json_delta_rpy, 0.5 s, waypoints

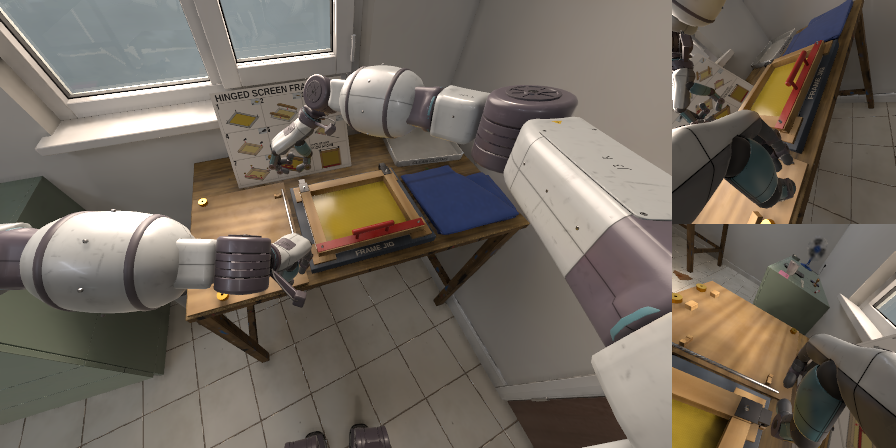R 808 47 96, -1 -1 -100, -4 100 -1, 10, tips 24 36 133, 27 77 135, 8 55 93. L 468 59 63, -1 13 -99, -85 52 7, 21, tips 21 -37 154, 34 -79 154, 10 -79 155. Base. Head -8 54. Camera 185 -9 640, 59 -8 -80, -13 -99 0

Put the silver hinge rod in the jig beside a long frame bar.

{"right": {"position": {"x": 9.6, "y": 49.9, "z": -56.5}, "rotation": {"roll": 0.3, "pitch": -0.4, "yaw": 6.9}, "grip": 0.06, "thumb": {"thumb_x": -1.0, "thumb_y": 3.3, "thumb_z": 0.2}, "index": {"index_x": -0.1, "index_y": 0.3, "index_z": -0.3}, "middle": {"middle_x": 0.0, "middle_y": -0.4, "middle_z": -0.4}}, "left": {"position": {"x": 7.3, "y": 2.9, "z": -35.7}, "rotation": {"roll": 0.3, "pitch": 0.7, "yaw": -4.1}, "thumb": {"thumb_x": 0.1, "thumb_y": -0.3, "thumb_z": 0.0}, "index": {"index_x": 0.0, "index_y": 0.1, "index_z": 0.0}, "middle": {"middle_x": 0.0, "middle_y": -0.1, "middle_z": 0.0}}, "base": {"forward": 0.0, "left": 0.1, "turn_left": 0.0}, "head": {"pan": 0.1, "tilt": 0.0}}
